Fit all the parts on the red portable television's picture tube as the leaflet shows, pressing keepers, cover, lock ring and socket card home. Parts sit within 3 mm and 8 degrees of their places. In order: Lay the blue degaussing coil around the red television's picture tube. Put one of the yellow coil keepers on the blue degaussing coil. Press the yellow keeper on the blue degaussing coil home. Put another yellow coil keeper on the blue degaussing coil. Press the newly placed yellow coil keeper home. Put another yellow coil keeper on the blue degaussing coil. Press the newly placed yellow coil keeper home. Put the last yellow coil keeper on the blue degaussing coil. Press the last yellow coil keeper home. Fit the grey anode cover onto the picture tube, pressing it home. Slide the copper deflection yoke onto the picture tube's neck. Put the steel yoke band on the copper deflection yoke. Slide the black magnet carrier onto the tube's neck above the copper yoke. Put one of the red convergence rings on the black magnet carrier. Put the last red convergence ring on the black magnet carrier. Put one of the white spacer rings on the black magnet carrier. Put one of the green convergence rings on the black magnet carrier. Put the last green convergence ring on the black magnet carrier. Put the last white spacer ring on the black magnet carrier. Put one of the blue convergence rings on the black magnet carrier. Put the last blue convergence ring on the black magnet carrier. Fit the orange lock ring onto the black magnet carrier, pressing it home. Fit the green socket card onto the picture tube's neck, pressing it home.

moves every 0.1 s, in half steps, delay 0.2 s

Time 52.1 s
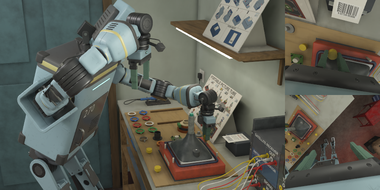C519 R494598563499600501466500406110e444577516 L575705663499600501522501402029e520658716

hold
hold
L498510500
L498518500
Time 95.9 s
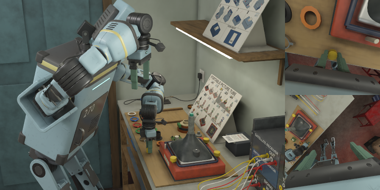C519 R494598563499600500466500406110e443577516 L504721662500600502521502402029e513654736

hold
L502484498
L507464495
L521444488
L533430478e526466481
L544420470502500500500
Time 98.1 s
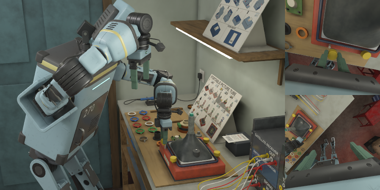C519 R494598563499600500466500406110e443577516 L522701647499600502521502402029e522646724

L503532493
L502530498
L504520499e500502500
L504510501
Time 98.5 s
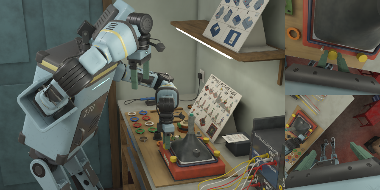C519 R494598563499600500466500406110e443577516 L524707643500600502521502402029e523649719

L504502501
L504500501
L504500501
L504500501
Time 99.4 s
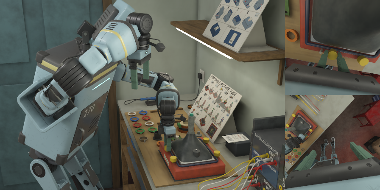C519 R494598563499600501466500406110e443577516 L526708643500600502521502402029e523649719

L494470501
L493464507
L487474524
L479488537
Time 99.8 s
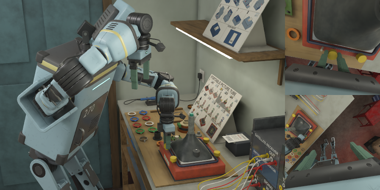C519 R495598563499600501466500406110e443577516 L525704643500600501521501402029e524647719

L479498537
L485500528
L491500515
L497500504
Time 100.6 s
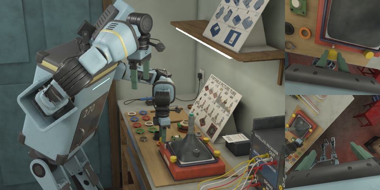C519 R495598563499600501466500406110e443577516 L520700651500600502521501402029e521645727

L516504503
L516504503
L510504502
L504506501
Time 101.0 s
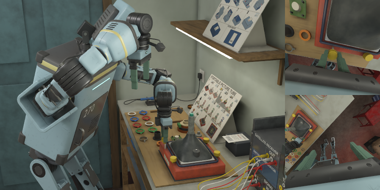C519 R494598563499600500466500406110e443577516 L523701652500600502521502402029e521645728

L500508500
L500508500
L500508500
L500510500
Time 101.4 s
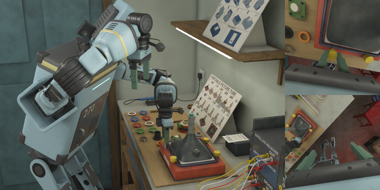C519 R494598563499600500466500406110e443577516 L524703652500600501521501402029e521645728

L500514500
L500512500
L500512500
L500512500
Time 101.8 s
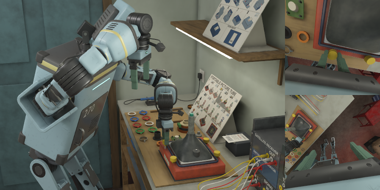C519 R495598563499600501466500406110e443577516 L524705652500600501521501402029e521646728

L500508500
hold
hold
L500504500
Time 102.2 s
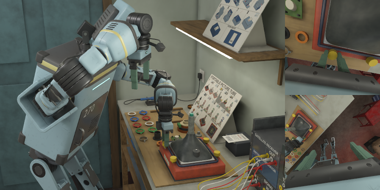C519 R495598563499600500466500406110e443577516 L524707652500600502521501402029e520647728

L500508500
L500508500500500502500
L500506500500500502510
L500502500500500500509
hold
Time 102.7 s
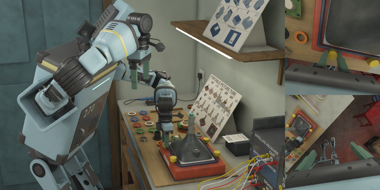C519 R494598563499600500466500406110e443577516 L524708652500600501521501402029e520648728

L500500500
L500500500
L500492500
L500484500
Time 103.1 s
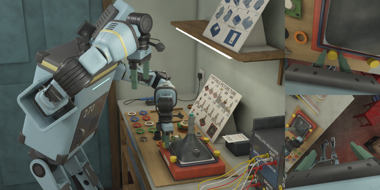C519 R494598563499600501466500406110e443577516 L524708652500600501521501402038e520648728

L500480500
L500482500e506486499
L500490500
hold
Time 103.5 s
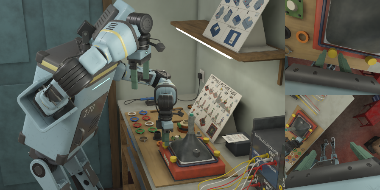C519 R494598563499600501466500406110e443577516 L524705652500600501521501402038e520647728

hold
L500500500500500500462
hold
hold
hold
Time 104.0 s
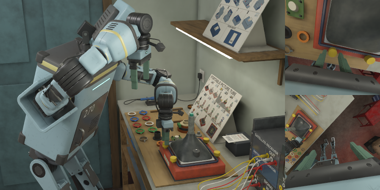C519 R494598563499600501466500406110e444577516 L524704652500600501521501402035e521646728

hold
hold
L500502500
L500506500
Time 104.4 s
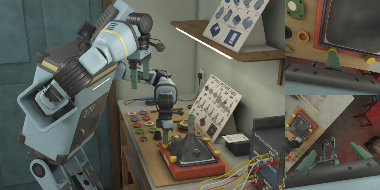C519 R494598563499600500466500406110e444577516 L524704652500600501521501402000e521646728

L500512500
L500514500
L500520500
L500528500
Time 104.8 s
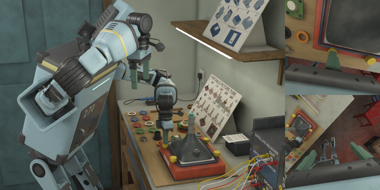C519 R494598563499600500466500406110e444577516 L524705652500600501521501402000e521646728

L500534502
L500536502
L500538502
hold
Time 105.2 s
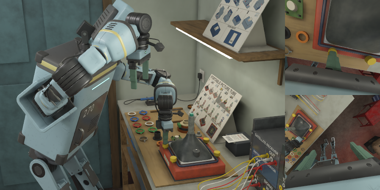C519 R494598563500600500466500406110e444577516 L524705652500600501521501402000e521646728

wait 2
L500524500
L500508500
L500500500
L500492500500500500538
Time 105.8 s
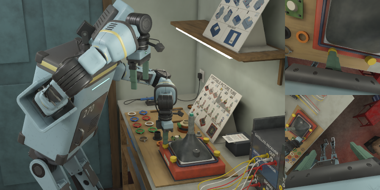C519 R494599563499600501466500406110e444577516 L524705652500600502521502402000e521647728

hold
hold
L500500500
hold
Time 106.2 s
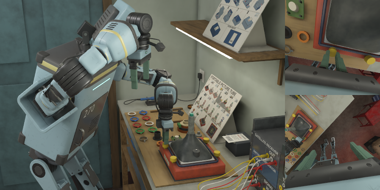C519 R494598563500600501466500406110e444577516 L524704652500600502521502402026e521646728

hold
L500502500
L500512500
L500522500
L498520500
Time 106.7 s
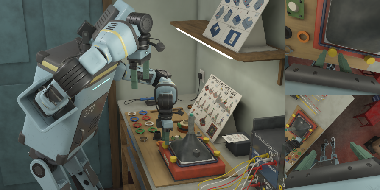C519 R494598563499600500466500406110e444577516 L524704652500600502521502402038e521646728

L498514500
L500508500
hold
hold
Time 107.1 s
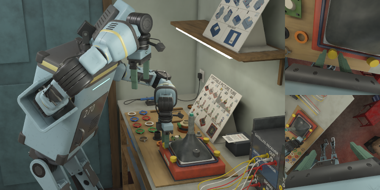C519 R494598563499600500466500406110e444577516 L523708652500600502521502402038e520648728

L500500500500500500462
hold
hold
hold
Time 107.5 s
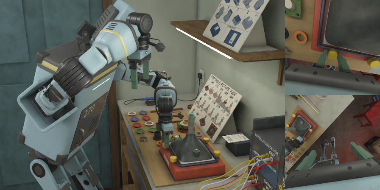C519 R494598563499600500466500406110e444577516 L523708652500600502521502402029e520648728

hold
hold
L500498500
L500496500
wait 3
L500496500500500500513
hold
hold
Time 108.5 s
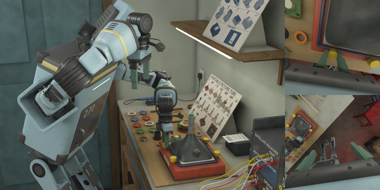C519 R495598563499600500466500406110e444577516 L523708652500600502521502402030e520648728

hold
hold
hold
L500484502
L502464502500502500500
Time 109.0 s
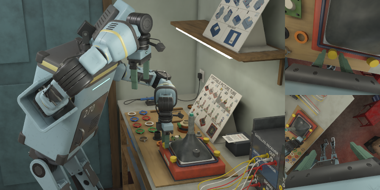C519 R495598563499600500466500406110e444577516 L524708652500600502521502402042e520648728

L510446510500508500500
L520438522500516500500
L537448540500526500500e495456536
L550468556500532500500
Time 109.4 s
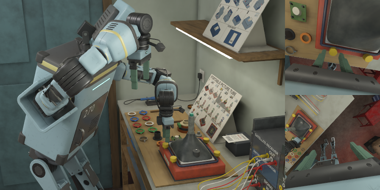C519 R494598563499600501466500406110e444577516 L525699654500600502517502401042e521644729

L558490568500534500500
L563506573500536500487
L563518573502538500500
L560526571502538500500
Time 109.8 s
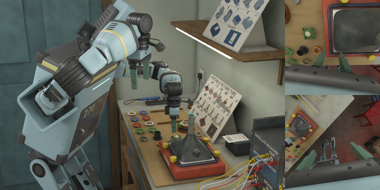C519 R494598563499600501466500406110e443577516 L536693667499600501493501400042e518637739

L560532571500538500500
L560534571500538500500
L560534569500536498500
L560534569500538498500
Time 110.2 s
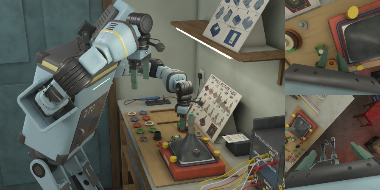C519 R494598563499600501466500406110e443577516 L549699683498600502465501406029e512635747

L560534571500538498500
L558532570500536500500e497496504
L555526565500534500500
L550518558500530498500
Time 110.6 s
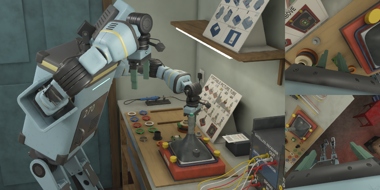C519 R494598563499600501466500406110e443577516 L562707698498600502440500420029e510636750

L536512544502520498500
L527506530502510498500
L514502513
hold
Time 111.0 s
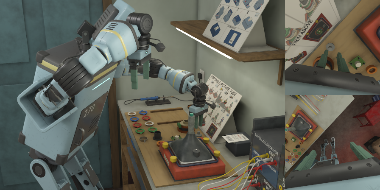C519 R495598563499600500466500406110e443577516 L572710710498600502426500432029e510636750

L500500500500500500500
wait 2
L500514500498500500500
L500528500
L498540500
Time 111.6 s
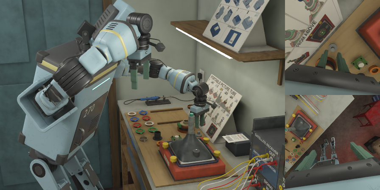C519 R494598563499600501466500406110e443577516 L573711711499600502426500433029e510636749

L498544500498500500500
L498538502
L500528502
L500516500
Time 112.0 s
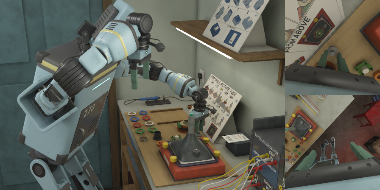C519 R495598563499600501466500406110e443577516 L572719711499600501426500433029e511639748

hold
hold
L500500500500500500471
hold
hold
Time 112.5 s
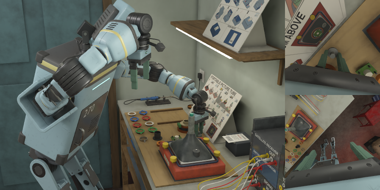C519 R494598563499600500466500406110e443577516 L572722711499600501426500433029e511641747

hold
hold
hold
hold
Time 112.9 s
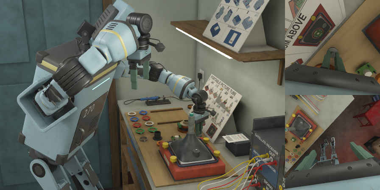C519 R494598563499600501466500406110e443577516 L572721711499600501426500433014e511640747

L502490498
L505472493
L515450476500506500500
L520438459500512500500
L526434440500518500500
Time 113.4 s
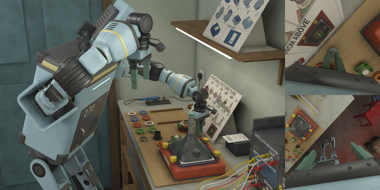C519 R495598563499600500466500406110e443577516 L573717710499600501426500433014e511639747

L528438428502520500500
L527440422502520500500
L522440419500520500500
L516442416500520500500e533478445
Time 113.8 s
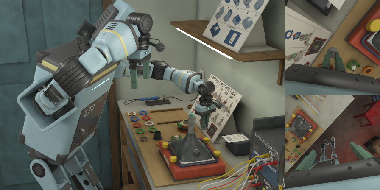C519 R494598563499600500466500406110e443577516 L579703696499600501417500444014e517637741

L512442415500522500500
L506442414500522500500
L500444414500520500500
L494444413498520500500
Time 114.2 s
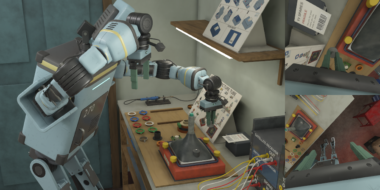C519 R494598563499600500466500406110e443576516 L583690677499600501409499458014e524632728

L488444414498520500500
L478448414500522500500
L472452411500522502500
L464460412500520502500
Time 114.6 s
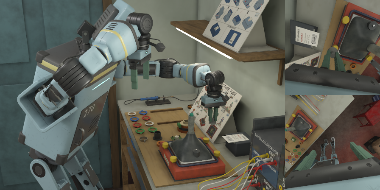C519 R495598563499600500466500406110e443577516 L581678658499600500404499473014e529628716

L455468414500520500500
L447482415500522500500
L442498420500522500500
L439524427498520502500
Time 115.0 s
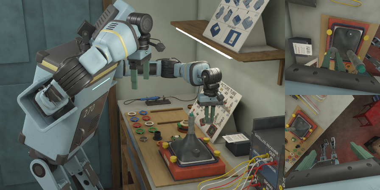C519 R495598563499600500466500406110e443577516 L572670639499600501401499489014e531624704

L444550440498520502500
L457570459500520500500
L468578476500518500500
L482568488498512500500
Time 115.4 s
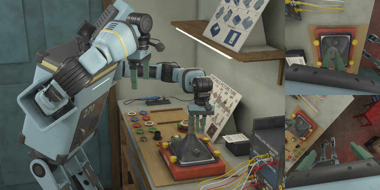C519 R494598563499600500466500406110e443577516 L560677624498600501400498505014e532627695

L493552495498508500500
L498534500
L500520500
hold
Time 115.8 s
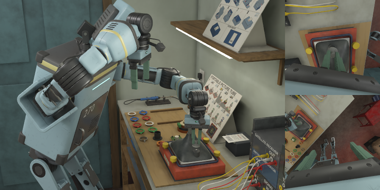C519 R494598563499600500466500406110e443577516 L557690621499600500401499514014e530634693

L500502500
hold
hold
L504504501
L506506501
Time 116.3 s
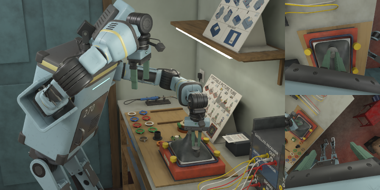C519 R494598563499600500466500406110e443577516 L557692621499600500401499514014e530636693

L504508501502500498500
L502506500
L500506500
L500508500
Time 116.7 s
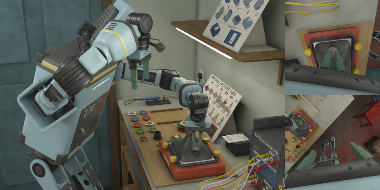C519 R495598563499600500466500406110e443577516 L557693622499600501401499514014e530636693

L500508500
L500506500
hold
hold
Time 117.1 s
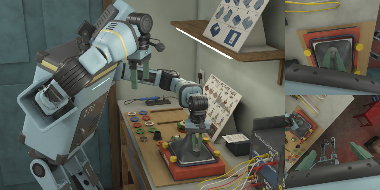C519 R494598563499600500466500406110e443577516 L557695622499600501401499514014e530637692

L500502500
hold
hold
L498506500
L498512500
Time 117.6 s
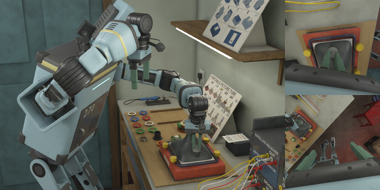C519 R494598563499600501466500406110e443577516 L557695622499600501401499514014e530637692

L498516500
L498524502
L498530502
L498534502
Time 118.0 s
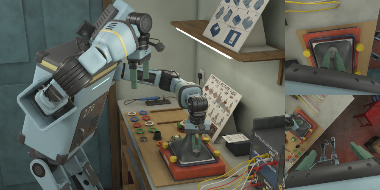C519 R494598563500600500466500406110e443576516 L557696622500600501401500514014e530637693

L498536502
hold
hold
L498520502
L498506502
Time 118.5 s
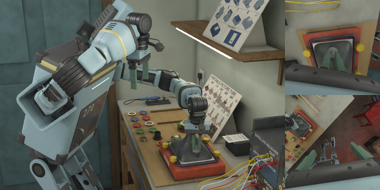C519 R494598563499600500466500406110e443577516 L557696622500600501401500513014e530637692

L498500500
L498496500
L498494500
hold
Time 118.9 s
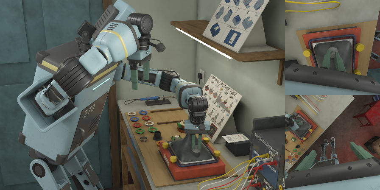C519 R495598563499600501466500406110e443577516 L557696622500600501401500514014e530637693

hold
L498494500500500502513
hold
hold
L500502502502500500500
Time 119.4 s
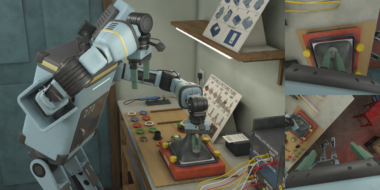C519 R495598563499600500466500406110e443576516 L557696622500600501401499514015e530637693

hold
hold
hold
hold
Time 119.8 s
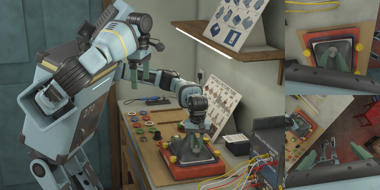C519 R494598563499600500466500406110e443577516 L557695622499600501401499514027e530637693

L500484500
L500462500
L500436500498500500500
L500418500496500501500
L502402502491498502500
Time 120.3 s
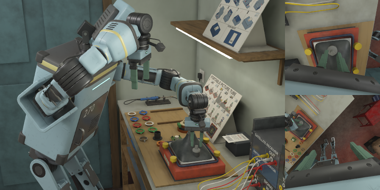C519 R495598563499600500466500406110e443577516 L557691622499600501401499514027e530635693

L500394508489498502500e506448523
L501394516489498502500
L502396523489498502500
L501400537487500502500
